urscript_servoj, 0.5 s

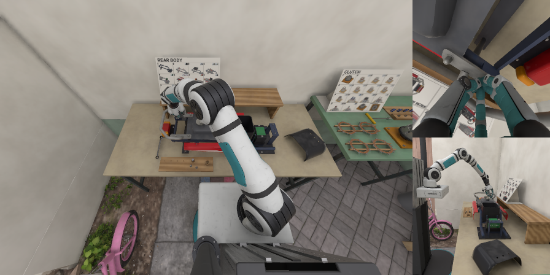R joints -36 48 79 -22 37 -20, 666 376 199, 38 0 -93, 29 95 11, 3, tips 0 -6 145, 7 -3 145, 6 9 145, -8 8 143, -7 -5 146. Torso joints 713. Base. Head 0 57. Camera 10 187 906, 54 0 -84, 0 -100 0
servoj([-0.6334, 0.8433, 1.3774, -0.3848, 0.6439, -0.3456])
rq_move(250)
set_thumb([0.000, -0.006, 0.145])
set_index([0.007, -0.003, 0.145])
set_middle([0.006, 0.009, 0.145])
set_ring([-0.008, 0.008, 0.143])
set_little([-0.007, -0.005, 0.146])
set_torso([0.713])
set_base([0.000, 0.000, 0.0000])
set_head([0.0013, 0.9957])

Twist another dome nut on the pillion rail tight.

servoj([-0.6312, 0.8543, 1.3644, -0.3785, 0.6368, 0.6857])
rq_move(255)
set_thumb([0.000, -0.002, 0.144])
set_index([0.001, -0.001, 0.142])
set_middle([0.003, 0.003, 0.143])
set_ring([-0.007, 0.009, 0.144])
set_little([-0.001, 0.000, 0.142])
set_base([0.000, 0.000, 0.0003])
